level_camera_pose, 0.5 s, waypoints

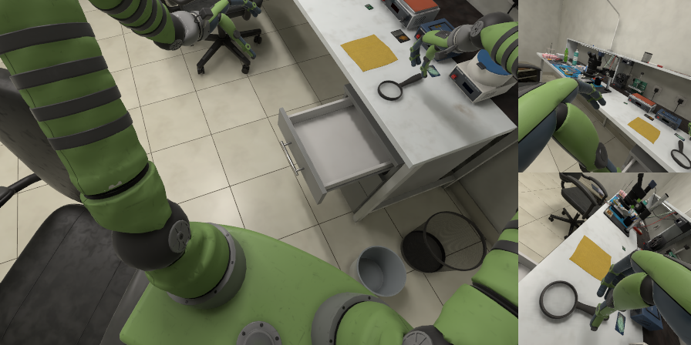R 512 647 690, 15 98 11, -33 -5 94, 33, tips 15 16 147, 23 65 144, 6 65 144. L -15 523 690, 79 60 11, -6 24 -97, 118, tips 15 27 141, 23 -110 144, 6 -110 144. Camera 1512, 0 90 44, 100 0 0
R628662423515598511467495594033t500500500i500500500m500500500 L496631422579560511494524403118t500500500i500500500m500500500

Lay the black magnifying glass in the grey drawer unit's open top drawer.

R628667429523597508453504588033
